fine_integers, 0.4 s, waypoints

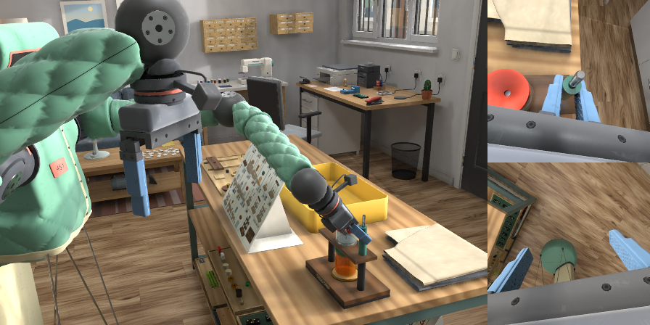R 587 -654 520, 0 0 -100, -43 -90 0, 110. L 970 -180 182, 69 8 -72, 12 -99 0, 18. Base. Camera 707 -1216 742, -3 95 -32, 100 2 -5
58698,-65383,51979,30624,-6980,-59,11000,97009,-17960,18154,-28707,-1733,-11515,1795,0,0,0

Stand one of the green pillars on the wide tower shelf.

58716,-65454,51935,30623,-6978,-56,11000,96969,-17938,17643,-28701,-1739,-11522,2995,-15,-23,-4
